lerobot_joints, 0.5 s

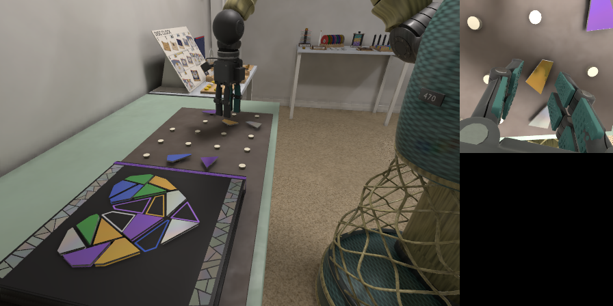R joints 146 29 15 120 -53 -42 83, 635 -264 846, 0 0 -100, -67 -75 -1, 45. Torso joints 511. Camera 743 477 1110, -13 -86 -50, -99 15 0
{"j1.pos": 145.7, "j2.pos": 28.8, "j3.pos": 15.2, "j4.pos": 119.9, "j5.pos": -52.6, "j6.pos": -41.8, "j7.pos": 82.8, "grip.pos": 40, "t1.pos": 510.8}

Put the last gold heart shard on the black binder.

{"j1.pos": 144.2, "j2.pos": 27.8, "j3.pos": 14.3, "j4.pos": 119.8, "j5.pos": -53.0, "j6.pos": -39.8, "j7.pos": 83.9, "grip.pos": 40, "t1.pos": 510.2}
